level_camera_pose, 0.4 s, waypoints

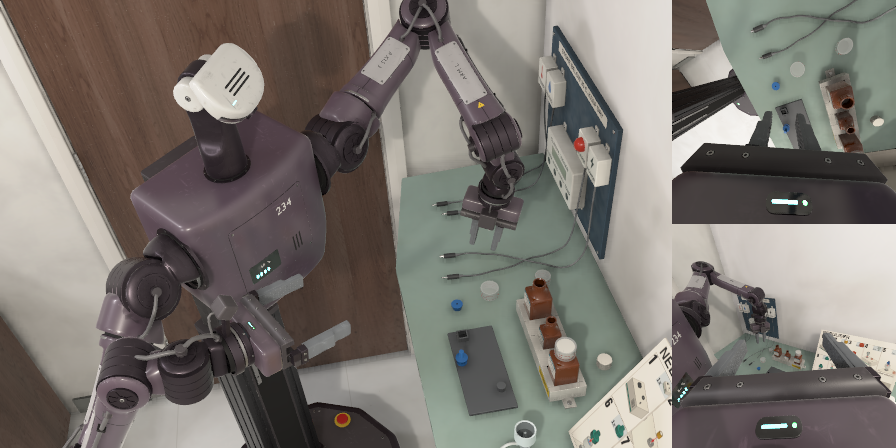R -147 849 707, 81 16 57, 58 -3 -81, 110. L 140 1177 1113, -16 99 3, 92 16 -36, 33. Base. Camera 1407, -10 70 71, 99 14 0
R463712427581516557558497419110 L535794528484599503592516464033 B500500500

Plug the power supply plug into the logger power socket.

L529814542466594508589529535033
